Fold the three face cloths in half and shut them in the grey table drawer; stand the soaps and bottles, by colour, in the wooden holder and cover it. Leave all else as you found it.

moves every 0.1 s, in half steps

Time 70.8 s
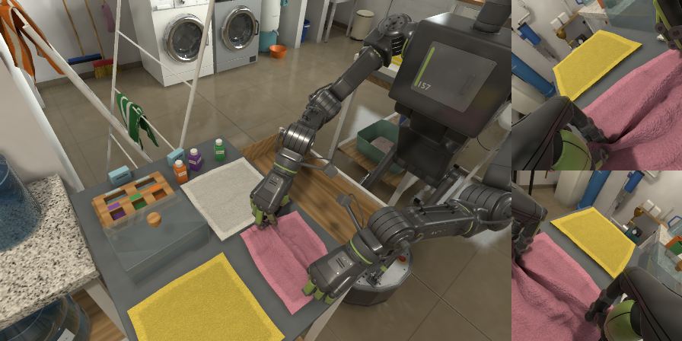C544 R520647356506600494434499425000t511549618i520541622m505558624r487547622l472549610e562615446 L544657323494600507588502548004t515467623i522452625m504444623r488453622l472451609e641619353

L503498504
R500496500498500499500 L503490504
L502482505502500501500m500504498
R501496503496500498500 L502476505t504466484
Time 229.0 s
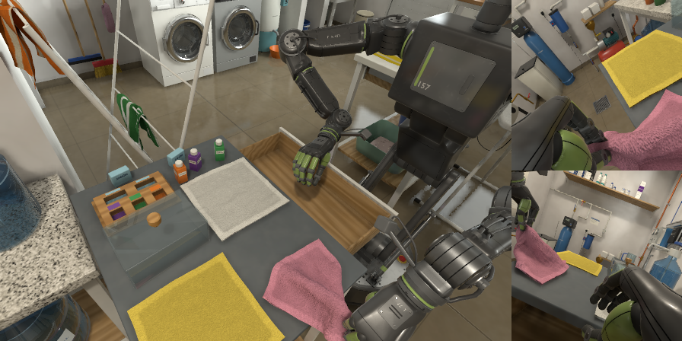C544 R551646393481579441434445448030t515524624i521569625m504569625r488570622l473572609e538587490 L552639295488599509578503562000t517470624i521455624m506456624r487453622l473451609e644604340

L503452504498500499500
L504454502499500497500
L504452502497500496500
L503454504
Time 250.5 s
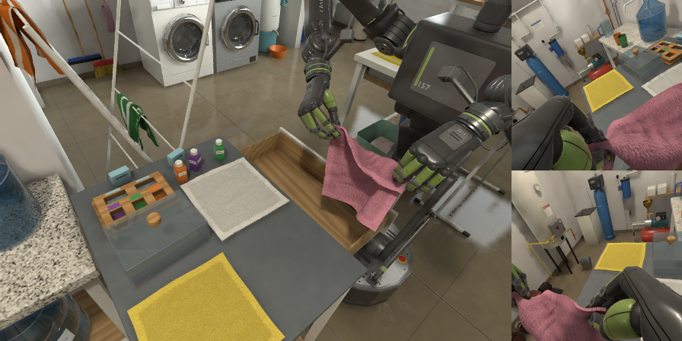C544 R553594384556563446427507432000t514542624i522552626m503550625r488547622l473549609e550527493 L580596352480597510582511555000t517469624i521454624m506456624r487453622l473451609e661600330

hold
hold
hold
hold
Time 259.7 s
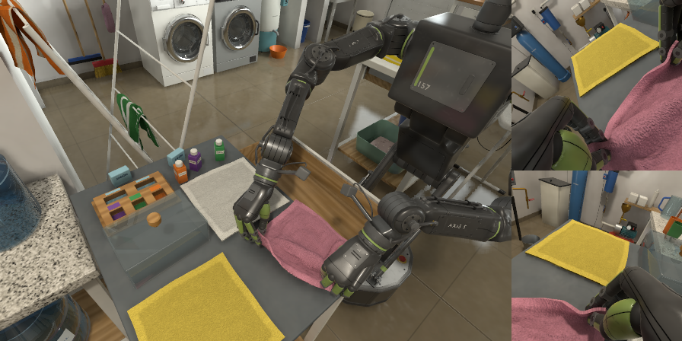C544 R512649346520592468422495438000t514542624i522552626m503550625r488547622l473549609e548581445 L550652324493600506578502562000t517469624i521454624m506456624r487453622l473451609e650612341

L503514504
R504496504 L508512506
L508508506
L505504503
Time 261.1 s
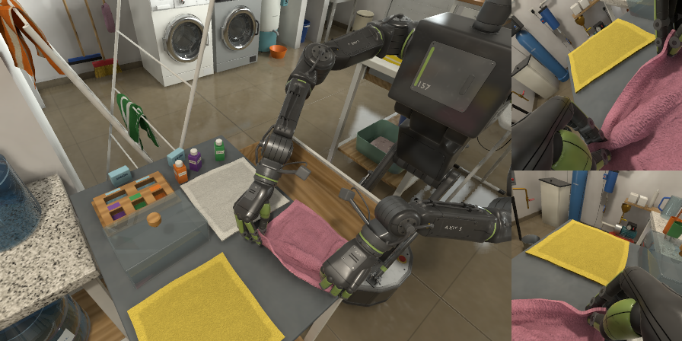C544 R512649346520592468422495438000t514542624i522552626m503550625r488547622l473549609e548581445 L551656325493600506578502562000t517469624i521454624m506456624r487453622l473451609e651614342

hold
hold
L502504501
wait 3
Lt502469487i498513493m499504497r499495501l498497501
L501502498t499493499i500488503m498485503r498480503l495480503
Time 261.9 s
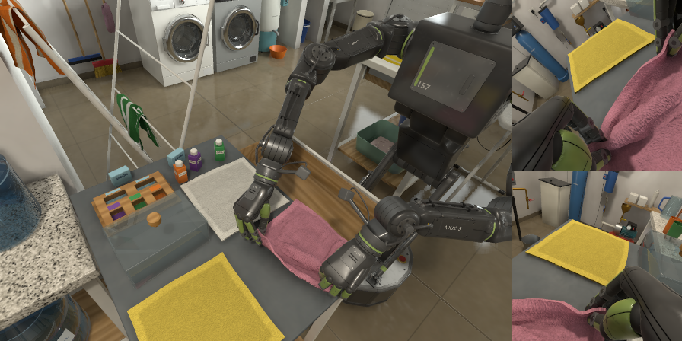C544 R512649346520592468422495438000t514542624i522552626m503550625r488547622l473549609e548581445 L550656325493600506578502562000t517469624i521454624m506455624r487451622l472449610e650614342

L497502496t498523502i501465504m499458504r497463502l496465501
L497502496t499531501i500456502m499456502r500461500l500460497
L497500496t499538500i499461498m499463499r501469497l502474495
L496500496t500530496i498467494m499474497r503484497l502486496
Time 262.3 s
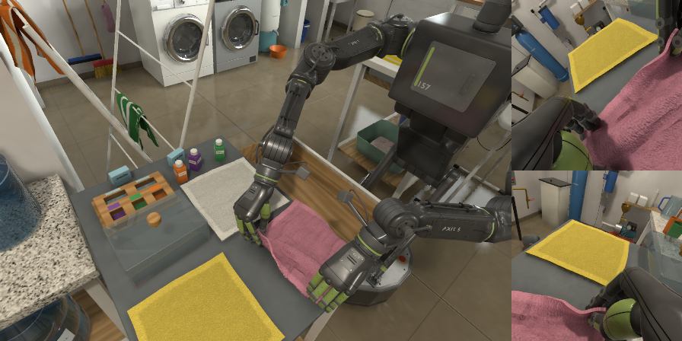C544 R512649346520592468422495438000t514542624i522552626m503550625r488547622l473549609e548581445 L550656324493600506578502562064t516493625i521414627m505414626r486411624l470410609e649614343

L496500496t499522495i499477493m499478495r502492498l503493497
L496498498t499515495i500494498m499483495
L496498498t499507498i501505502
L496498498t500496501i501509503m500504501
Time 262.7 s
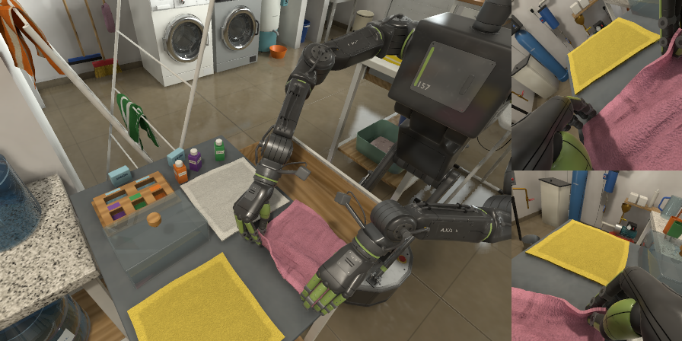C544 R512649346520592468422495438000t514542624i522552626m503550625r488547622l473549609e548581445 L548657323493600506578502562096t515516621i521399624m503391621r488404622l473403606e648614343

L496500498t500489504i501509503m501507504r500503500l500502501
L495500497t501483504i500509501m501509504r500504500l500504502
L496502496t501479504i500510501m500507503r500504500
L497504496t501478503i500510501m500506501
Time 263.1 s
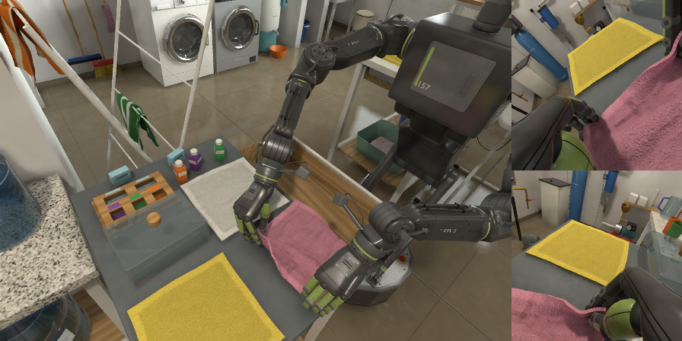C544 R512649346520592468422495438000t514542624i522552626m503550625r488547622l473549609e548581445 L547657322493600506578502562086t515506624i521409626m504401625r488407622l473406608e647613343

L497504496i500506501r500502500
L496504496t500487501i500502500l500501500
L494504495t500492501i500498500r500502500
L494504495t500495500i500497499m500499500
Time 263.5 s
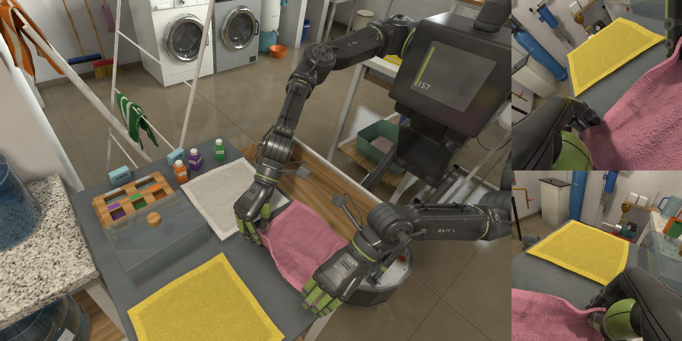C544 R512649346520592468422495438000t514542624i522552626m503550625r488547622l473549609e548581445 L546657322494600506578501562077t515501625i521414626m504404626r488409622l473408608e645612344

L494504495t500495500l500501501
L496502496t500495500i500498499r500501500
L496502496
L496502496t500499501i500493500r500493500l500494498
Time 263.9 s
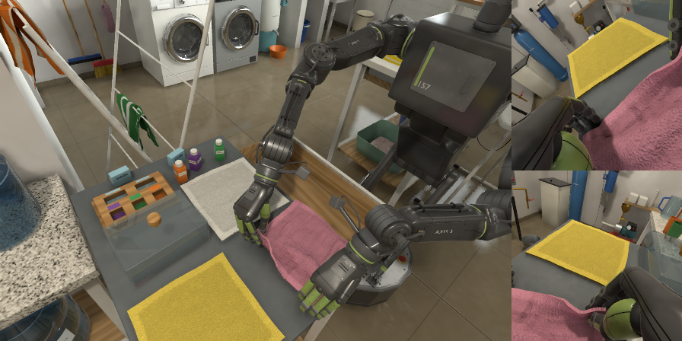C544 R512649346520592468422495438000t514542624i522552626m503550625r488547622l473549609e548581445 L545657320494600506578501562082t515504624i521411625m504404626r488410622l473409608e644611344

L497502496t500498501i500493500
L497502496t500497501
L497502496t500495501
L497502496t500493501
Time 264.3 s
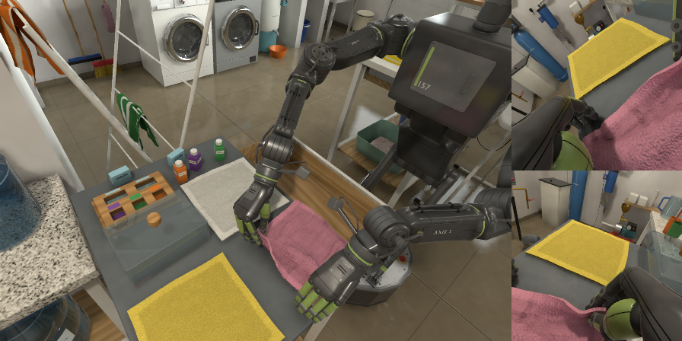C544 R512649346520592468422495438000t514542624i522552626m503550625r488547622l473549609e548581445 L544657319494600506578501562089t515508624i521404625m504404625r488403622l473403606e642611345

L496502496t500492501
L496502496t500490501
L496502496
L496502496t500490501
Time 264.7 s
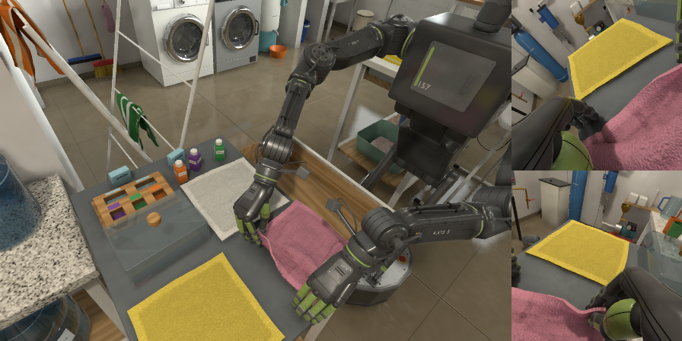C544 R512649346520592468422495438000t514542624i522552626m503550625r488547622l473549609e548581445 L543657319493600506578501562087t515506624i521404625m504404626r488403622l473403606e641610345

L497502496t500490501
Lt500490502
Lm500499499
Lt499490502
hold
R502500501
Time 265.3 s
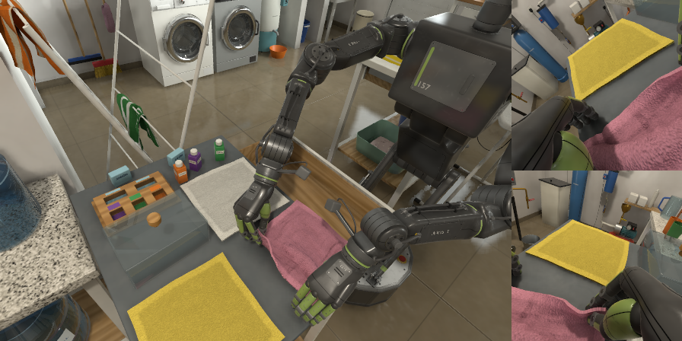C544 R512649346520592468422495438000t514542624i522552626m503550625r488547622l473549609e548581445 L542657318494600506578501562085t515504624i521404625m504403625r488403622l473403606e640609345

R499502502 Lm500501501
R496506500
R493508496503500499500 Lt500490501
R495508497
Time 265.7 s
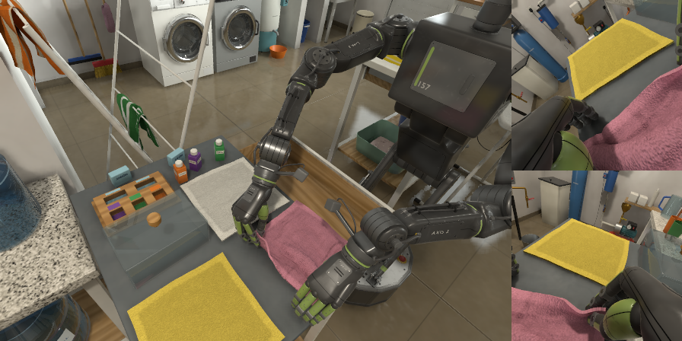C544 R511650346520593468422495438000t514542624i522552626m503550625r488547622l473549609e550584443 L542657318494600506578501562085t515504624i521404625m504404625r488403622l473403606e640609346

R496508498
R497504501500502500500
Lt500490501
R501496503500500500500
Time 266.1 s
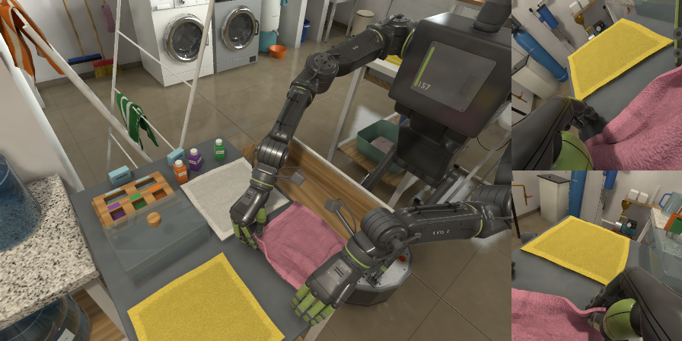C544 R510652345521593469422496438000t514542624i522552626m503550625r488547622l473549609e551586441 L542657318494600506578501562084t515503624i521404625m504404626r488403622l473403606e640609346

hold
R504498502
hold
Rt506536480
Rt504523489i498487494m502499498r499508501l498507502
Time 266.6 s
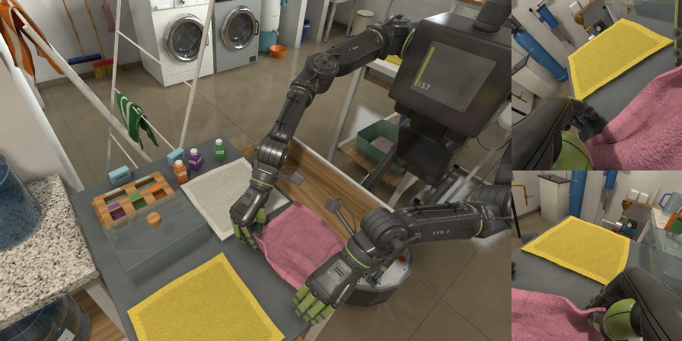C544 R510652345521593469422497438000t514542624i522552626m503550625r488547622l473549609e551586441 L542657318494600506578501562084t515503624i521404625m504404626r488403622l473403606e640609346

Rt502495499i499509500m501512500r499519501l497517502
Rt501475500i499525499m500528500r499529500l499529500
Rt502469500i499524499m501526500r500521500l501522500
Rt501473501i499520499r501511499
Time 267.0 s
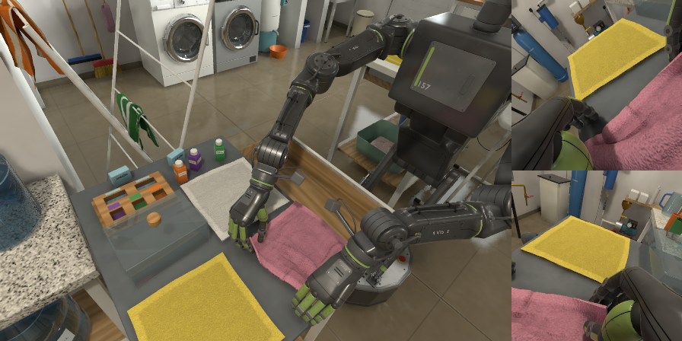C544 R510652345521593469422497438021t515531624i521566626m503568626r486569623l470570611e551586441 L542657318494600506578501562084t515503624i521404625m504404626r488403622l473403606e640609346

Rt500489500i500508499m501507500r501507499l502507499
Rt500498500
hold
Rt500501500r500502500 Lt499490501
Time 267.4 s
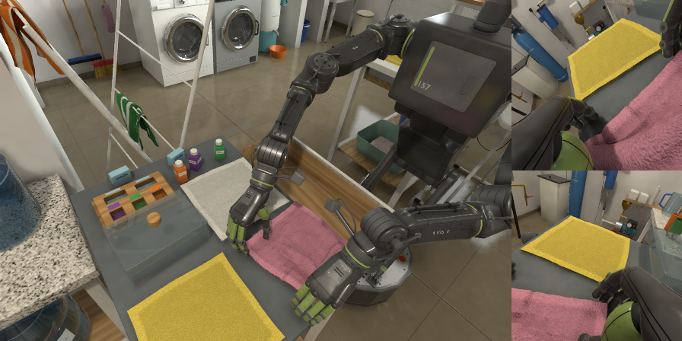C544 R510652345521593469422497438051t515514624i521579625m504580625r487580622l473581609e551586441 L542657318494600506578501562084t515503624i521404625m504404626r488403622l473403606e640609346

Rl500501500
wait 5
R496492504t500488500i500512500m500512500r500512500l500511498 L503500499
R489484508t500480500i500523500m500523500r500520500l500520494 L503496499498500499500t500491501
R483476512t500478500i500522500m500524500r500522500l499520493 L503490499
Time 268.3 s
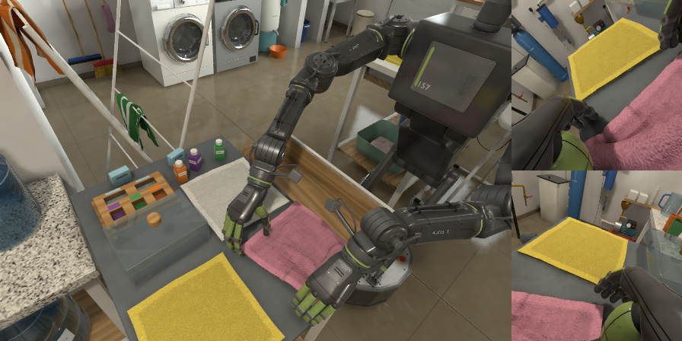C544 R508650346521593469422497438081t515500625i521596626m504595626r487594622l472596606e551585442 L542657318494600506578501562079t515498625i521404625m504404626r488403622l473403606e640609345

R484470514t500483498m500516499 L502482501
R488464514504498502500i500506499r500508500 L504478502500500500500t500498500
R499458511506496505500r500505500l500502499 L504476504503500499500t500505499
R506452510507496508500 L506476505504500497500t500508499
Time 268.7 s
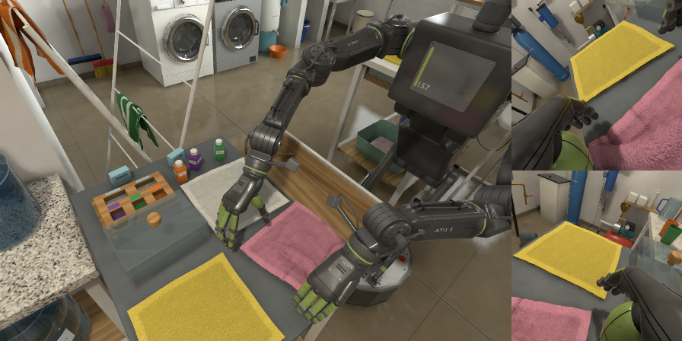C544 R505643348519594472423497436096t515488623i521604625m504606625r487607622l471605602e549581444 L543653318495600507578499562078t515497625i521404625m504404626r488403622l473403606e640608344

R510454512507496508500e491458509 L508476506503500495500
R511462514510496507500e496460504 L509480509503500495500
R515474514510494507500 L511484510504500496500t500502500
R520484514510494507500 L512488508
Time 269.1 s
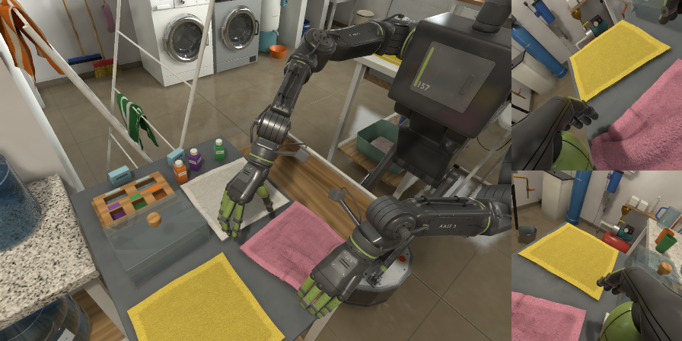C544 R507636351514597479426497433096t515488623i521604625m504606625r487607622l472605602e547572446 L544649320499600510578495562084t515502624i521404625m504404626r488403622l473403606e640606344

R522494518510494507500 L513490509504500497500
R528498521508494506500 L514494512503500495500
R533500523508494506500 L516494513503498495500
R538500523508494506500 L517494515504500497500
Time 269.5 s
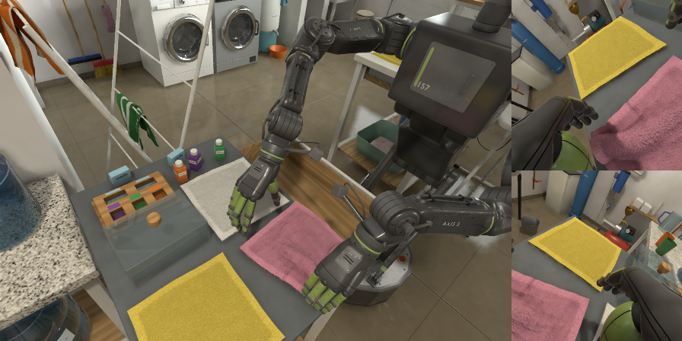C544 R512636354511598485428497430096t515488623i521604625m504606625r487607622l472605602e545566449 L547648321501599512578492563084t515503624i521404625m504404626r488403622l473403606e641607343

R539500524508494506500 L517496515504500497500
R537502521507496504500e500480504 L514498512502500496500
R527504518504496502500e501484503 L511498510502500496500
R515500510502498501500e501494498
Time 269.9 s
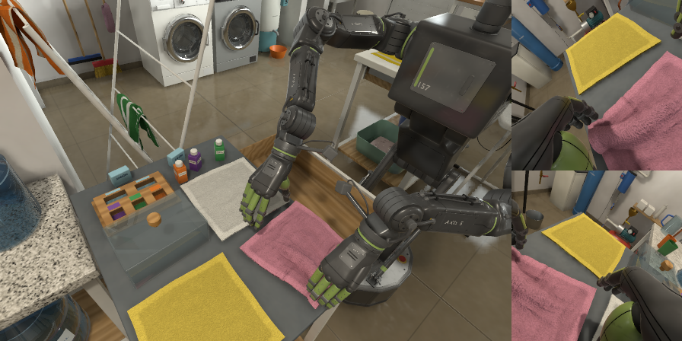C544 R519637359508599490431498427096t515488623i521604625m504606625r487607622l472605602e545561452 L550648324504599514577488562084t515503624i521404625m504404626r488403622l473403606e643608342

R506498505
hold
hold
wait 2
R502498501
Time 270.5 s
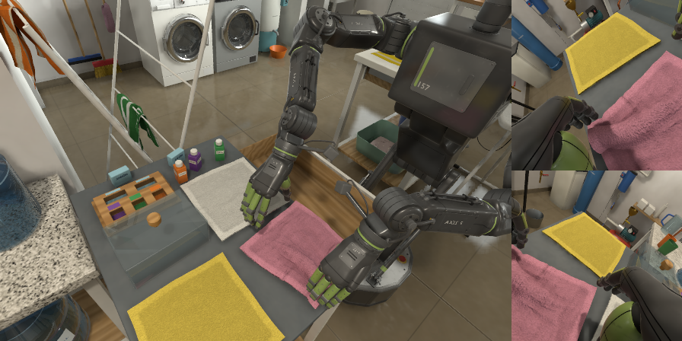C544 R520637359508599490431498428096t515488623i521604625m504606625r487607622l472605602e545560452 L550648324504599514577488562084t515503624i521404625m504404626r488403622l473403606e643608342

R503498499
hold
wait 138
L503498504t500501500i500499500m500498500r500499500l500499500
L501498507t500510499i500491499m500490500r500493500l499493496
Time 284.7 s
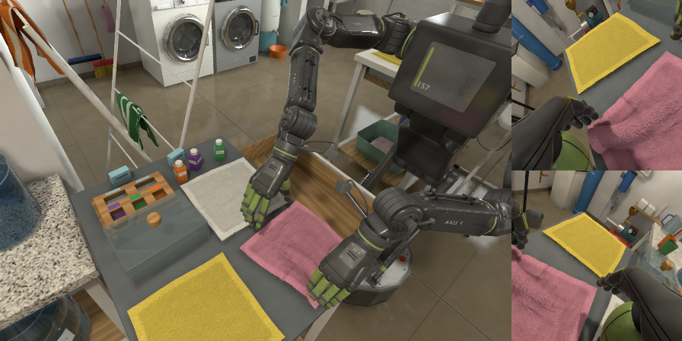C544 R520637358508599490431498428096t515488623i521604625m504606625r487607622l472605602e545561451 L550648324504599514577488562084t515503624i521404625m504404626r488403622l473402606e643608342

L498498513497500501500i500491499
L497498519i500493499r500493500
L496500521497502501500r500496500
L496504521496502500500r500497500
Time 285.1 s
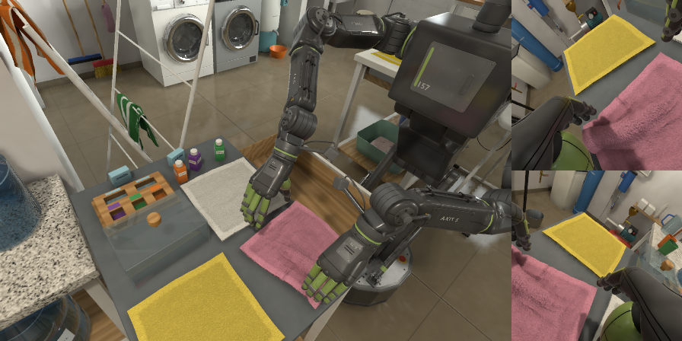C544 R520637358508599490431498428096t515488623i521604625m504606625r487607622l472605602e545561451 L549648327504599512578489562096t515512623i521394624m504394626r488395622l472399604e643609343

L497504519496500500500
L500506513
L502508510
L503512508
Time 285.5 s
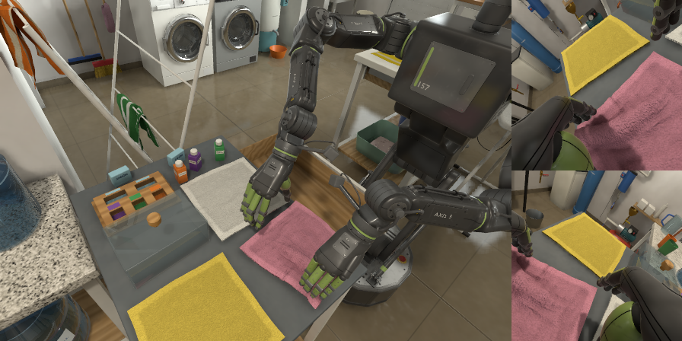C544 R520637358508599490431498428096t515488623i521604625m504606625r487607622l472605602e545561451 L549650330504599510578491562096t515512623i521394624m504394626r488393622l472399604e643610344

L504514506
L503514504
L501510503497500501500
hold
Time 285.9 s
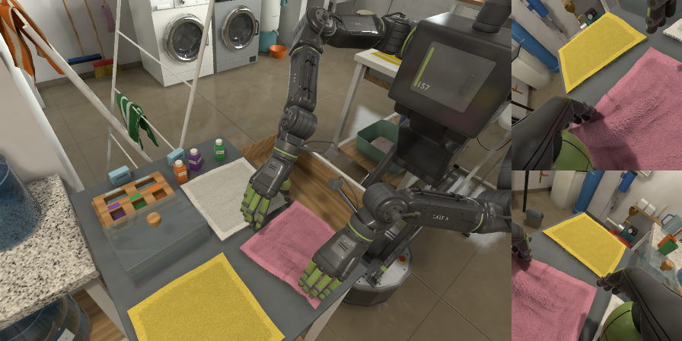C544 R520637358508599490431498428096t515488623i521604625m504606625r487607622l472605602e545561451 L549654331503599510578491562096t515512623i521394624m504394626r488393622l472399604e643612345

hold
hold
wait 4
L504500502
L504502502
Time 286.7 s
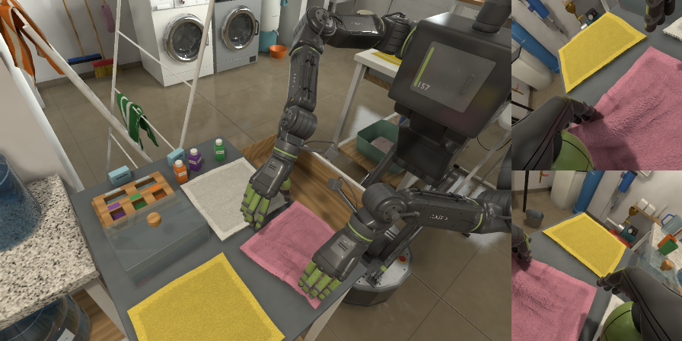C544 R520637358508599490431498428096t515488623i521604625m504606625r487607622l472605602e545561451 L549654331503600509578492562096t515512623i521394624m504394626r488393622l472399604e643612345

L502502501
L502502501
L501502503
L503502504
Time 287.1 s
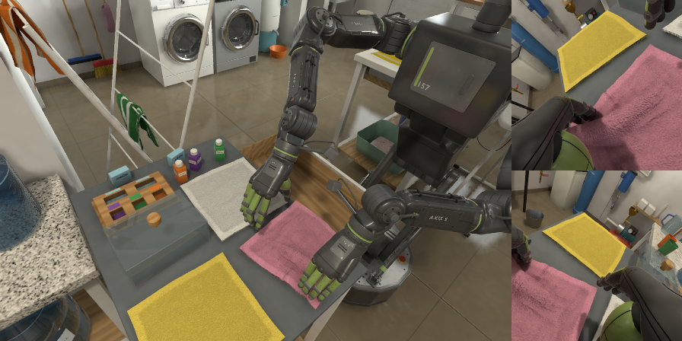C544 R520637358508599490431498428096t515488623i521604625m504606625r487607622l472605602e545561451 L549655331503600509578492562096t515512623i521394624m504394626r488393622l472398604e643612345

L503502504
L502502501
L502502501
L501502503
hold
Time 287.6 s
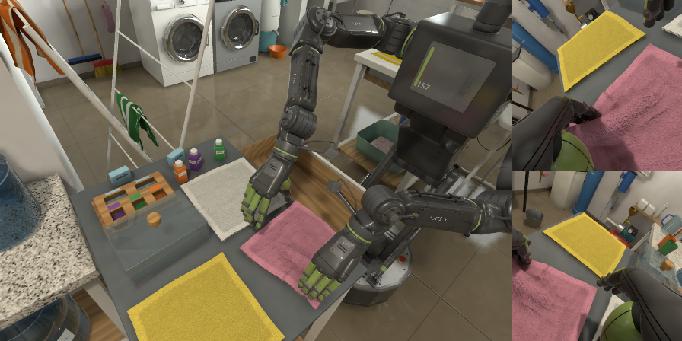C544 R520637358508599490431498428096t515488623i521604625m504606625r487607622l472605602e545561451 L549656331503600509578492562096t515512623i521394624m504394625r488393622l472398604e644613345

hold
hold
Lm500499500
hold
Lm501499500
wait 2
L502502501
L499502497
L494502495
L491502491
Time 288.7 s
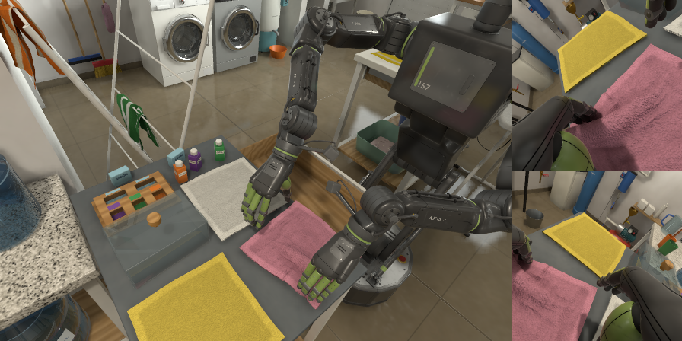C544 R520637358508599490431498428096t515488623i521604625m504606625r487607622l472605602e545561451 L548656330503600509578492562096t515512623i521394624m504397626r488393622l472398603e643612345

L487502489m500495499
L486502488503502499500m500492499
L486502488m500490499
L488504487m500489499l500498499
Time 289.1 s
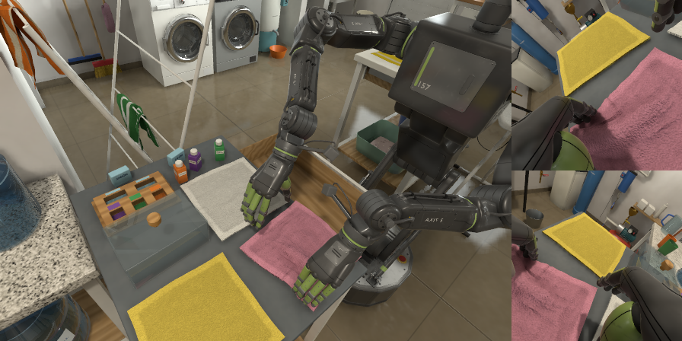C544 R520637358508599490431498428096t515488623i521604625m504606625r487607622l472605602e545561451 L545656328503600509578492562096t515512623i521394624m504399625r488393622l472397603e639610347

L488504487501500498500m500489499
L488502487m500488499
L487504485m499487498
L487504485
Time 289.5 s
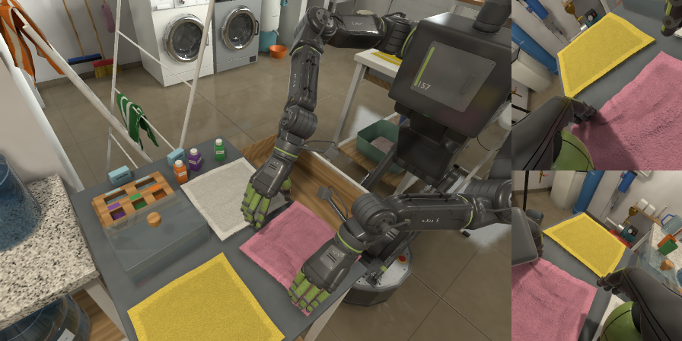C544 R520637359508599490431498428096t515488623i521604625m504606625r487607622l472605602e545561451 L542656325503600509578492562096t515512623i521394624m505396626r488393622l472396602e636607348

L488504487m499488498
L488502487
L488502487m499489498
L489504486m499490498
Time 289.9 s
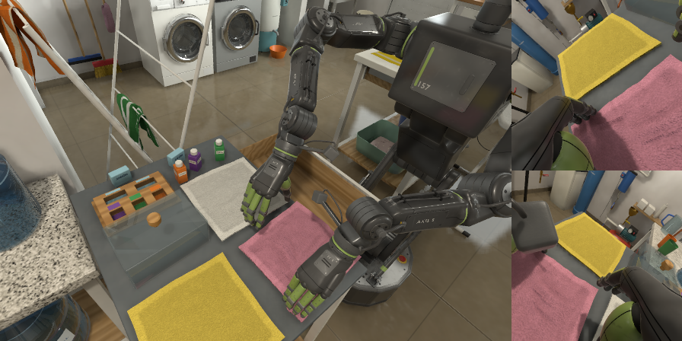C544 R520637358508599490431498428096t515488623i521604625m504606625r487607622l472605602e545561451 L539656322503600509578492562096t515512623i521394624m504393625r488393622l472396602e632604350

L490504488
L496502491
L497502492
L499502497503500499500m499495499
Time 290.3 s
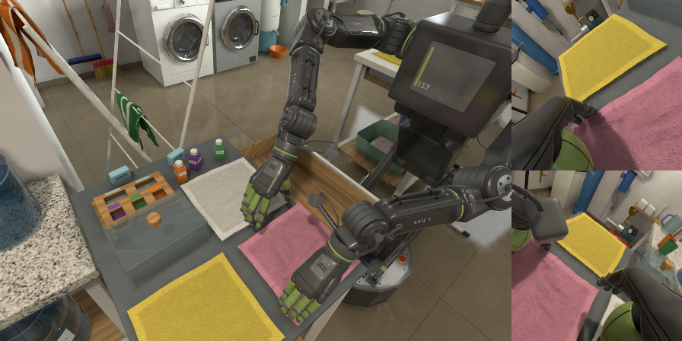C544 R520637358508599490431498428096t515488623i521604625m504606625r487607622l472605602e545561451 L537656320503600509578492562096t515512623i521394624m504390625r488393622l472396602e628601352

Lm499495499
Lm500496500
hold
Lm500497500
Lm500498500
hold
Lm500499500
hold
Lm500499500
Lm501500500
hold
Lm501501500
hold
Lm500502501
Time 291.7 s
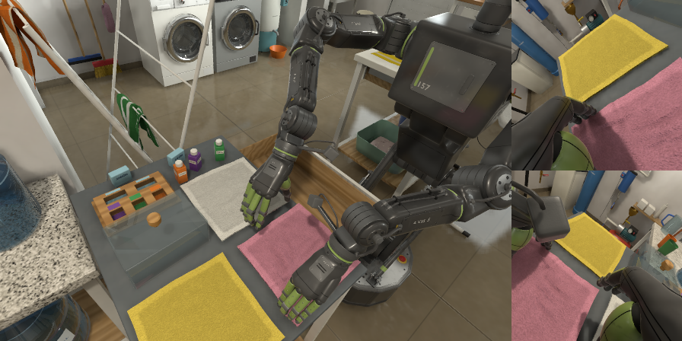C544 R520637358508599490431498428096t515488623i521604625m504606625r487607622l472605602e545561451 L536656320503600509578492562096t515513622i521394624m504392625r488393622l472396602e628601352

hold
Lm500503501
hold
hold
Lm500504501
hold
hold
Lm501504501
Lm501505501
hold
L507502504
Lm500506501
hold
Lm500506502
Lm500506502
Lm500507502
hold
hold
Lm500508501
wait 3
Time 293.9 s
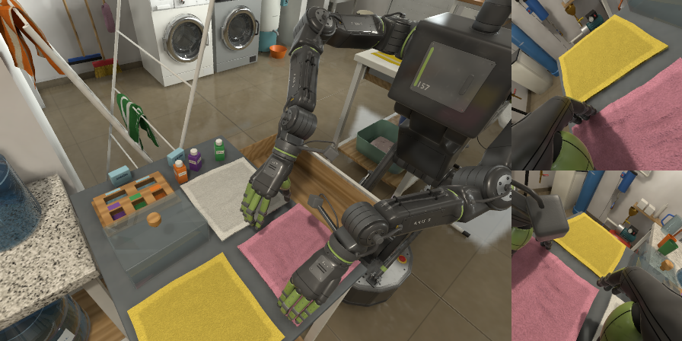C544 R520637358508599490431498428096t515488623i521604625m504606625r487607622l472605602e545561451 L536656320503600509579492561096t515512623i521394624m504394625r488393622l472396602e628601352

hold
hold
hold
Lm500507501
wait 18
Lm499506501
hold
hold
hold
hold
hold
hold
hold
R504504502500498500500 L507498504
R505510503501498503500 L507494504m500506501
R508518502501498503500 L508486502502502501500
R511522501502496501500e500524496 L511480501501504503500m501502501
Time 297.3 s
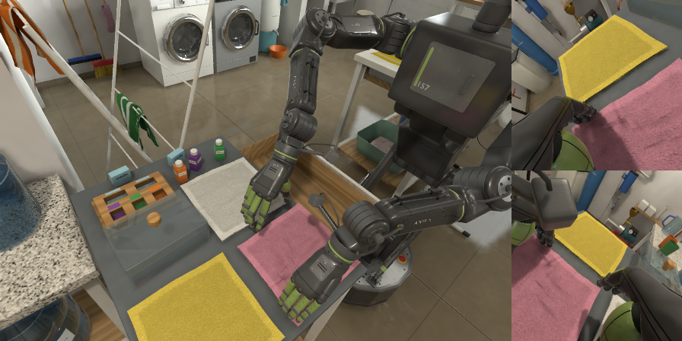C544 R520640358507599491432498427096t515488623i521604625m504606625r487607622l472605602e545562451 L537655320503599510579492561096t515512623i521394624m504399626r488393622l472396602e629602351

R511522501e498530495 L514482503501506503500m501498500
R508520502501498503500e499526497 L516484504500508504500m500495499
R508518502 L523484507498508504500
R510520503501498503500 L531488509498508504500m500497499
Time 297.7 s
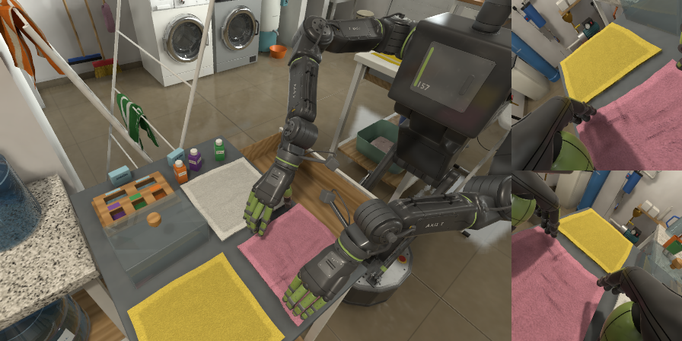C544 R521645358506599492433498425096t515488623i521604625m504606625r487607622l472605602e544566451 L540652321501600509582494557096t515512623i521394624m504395626r488393622l472396602e635605347

R511518501 L532490512500508504500
R509518500 L532492512500508504500m500499500
R506518501 L528498512500506504500
R506518501 L525504513498506504500
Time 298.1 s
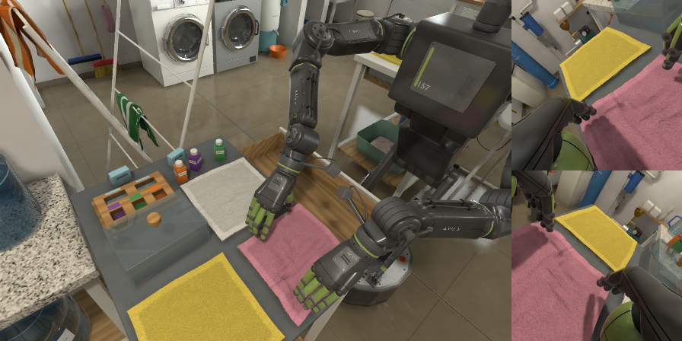C544 R523649358505600493434498425096t515488623i521604625m504606625r487607622l472605602e545569450 L546651323498600509585497552096t515512623i521394624m504394625r488393622l472396602e644610343

R506518501 L522510513498506504500
R506516501 L521514513498506504500
R504512500 L517516511499504502500
R504510502 L512512508499504502500
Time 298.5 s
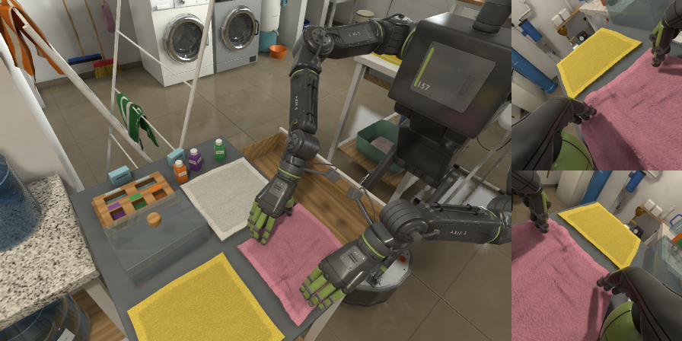C544 R524653358505600493434498425096t515488623i521604625m504606625r487607622l472605602e545571449 L550654325496600508587500549096t515512623i521394624m504393625r488393622l472396602e650614342

L507506504
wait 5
R501498503
hold
hold
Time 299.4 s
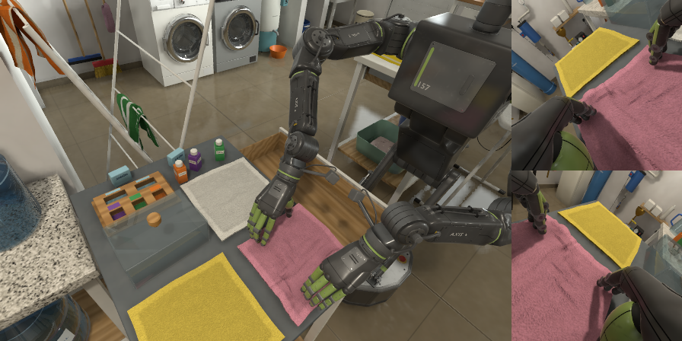C544 R524654358505600492434498425096t515488623i521604625m504606625r487607622l472605602e545572449 L551655325495600508588500548096t515512623i521394624m504393625r488393622l472396602e651615342

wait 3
R503498504
R503500504 L501500503
R501504503 L501504503
R502506501 L503506504
R504504502 L503506504
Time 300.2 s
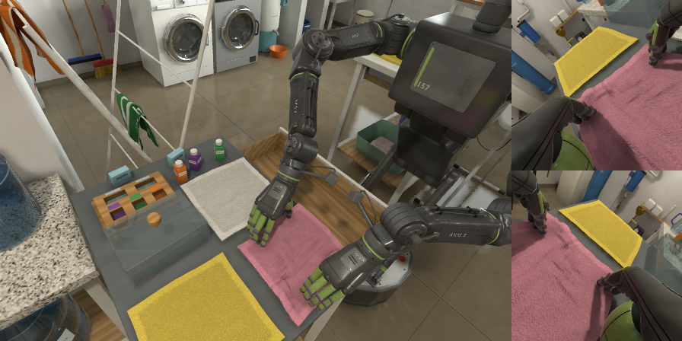C544 R524656358505600493434498425096t515488623i521604625m504606625r487607622l472605602e545573448 L551656325495600508588500548096t515512623i521394624m504393625r488393622l472396602e651615342

R504502502 L501504503
R504504502 L501504503
R504506502 L501506503
R504506502 L501506503
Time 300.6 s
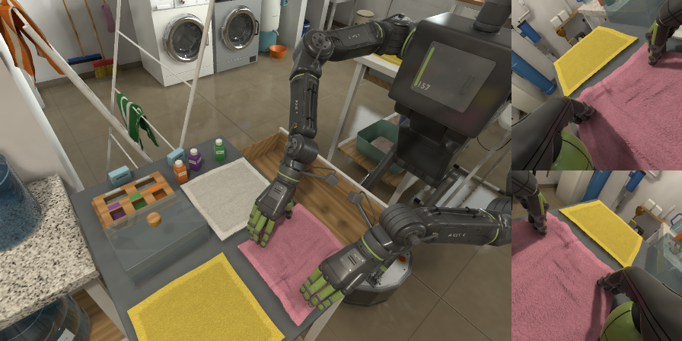C544 R524656358505600492434498425096t515488623i521604625m504606625r487607622l472605602e546574448 L551657325495600507588501548096t515512623i521394624m504394625r488393622l472396602e651615343

L501508503
R504506502m500500501
hold
R504508502t501501500m500501501 Lt501499501
Lm501500501
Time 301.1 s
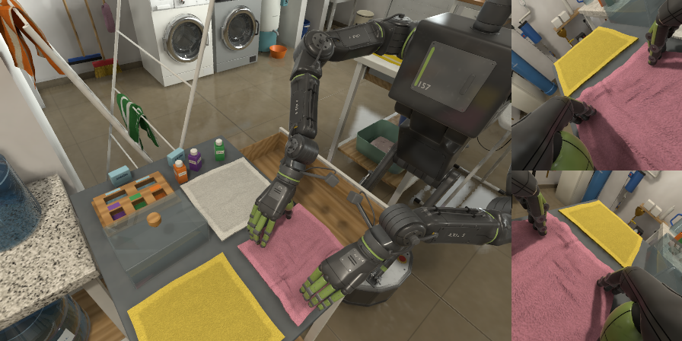C544 R524656358505600492434497425096t515487622i521604625m504606625r487607622l472605602e546574448 L551657326494600507588502548096t514513623i521394624m504394625r488393622l472396602e651616343

hold
R503508504503498499500
Rt501502500 L501508503
Rt501503500
Lt502499500
